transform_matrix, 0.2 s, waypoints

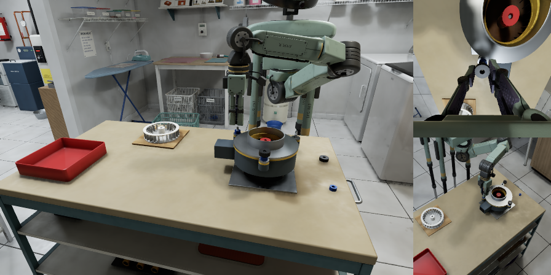R 643 -148 167, 0 0 -100, 100 0 0, 27. Base. Camera 1411 -34 456, -87 -25 -42, -27 96 -3
matrix: 0.002 1.000 -0.002 0.643 1.000 -0.002 -0.002 -0.148 -0.002 -0.002 -1.000 0.167; gripper: 0.027
base: 0.000 0.000 0.000

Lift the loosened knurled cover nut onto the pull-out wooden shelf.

matrix: 0.451 0.892 0.000 0.595 0.892 -0.451 -0.002 -0.203 -0.002 0.001 -1.000 0.147; gripper: 0.017
base: 0.001 0.001 0.000
